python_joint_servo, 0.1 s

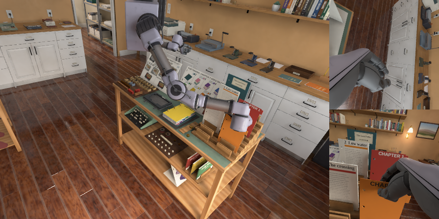R joints 29 37 58 94 -78 -48, 557 -397 237, -1 60 -80, 83 45 32, 11, tips 15 33 124, 22 60 126, 5 59 126, -11 40 66, -27 38 59. L joints -28 47 129 -12 -78 -153, 403 513 354, 94 30 -19, 33 -57 75, 13, tips 15 -33 125, 22 -61 126, 5 -61 125, -11 -40 66, -27 -37 59. Torso joints 628. Base. Camera 77 -1243 867, 7 82 -56, 100 -3 8
right.servo_j([0.503, 0.640, 1.010, 1.640, -1.358, -0.830])
right.gripper.move(0.011)
right.move_thumb(0.015, 0.033, 0.124)
right.move_index(0.022, 0.060, 0.126)
right.move_middle(0.005, 0.059, 0.126)
right.move_ring(-0.011, 0.040, 0.066)
right.move_little(-0.027, 0.038, 0.059)
left.servo_j([-0.488, 0.822, 2.253, -0.202, -1.363, -2.668])
left.gripper.move(0.013)
left.move_thumb(0.015, -0.033, 0.125)
left.move_index(0.022, -0.061, 0.126)
left.move_middle(0.005, -0.061, 0.125)
left.move_ring(-0.011, -0.040, 0.066)
left.move_little(-0.027, -0.037, 0.059)
torso.move(0.628)
base.move(0.000, 0.000, 0.000)

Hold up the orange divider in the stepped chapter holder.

right.servo_j([0.496, 0.639, 1.015, 1.642, -1.354, -0.830])
right.gripper.move(0.001)
right.move_thumb(0.015, 0.038, 0.124)
right.move_index(0.021, 0.054, 0.126)
right.move_middle(0.005, 0.053, 0.126)
right.move_ring(-0.011, 0.040, 0.065)
left.servo_j([-0.492, 0.827, 2.254, -0.201, -1.363, -2.663])
left.move_index(0.022, -0.061, 0.125)
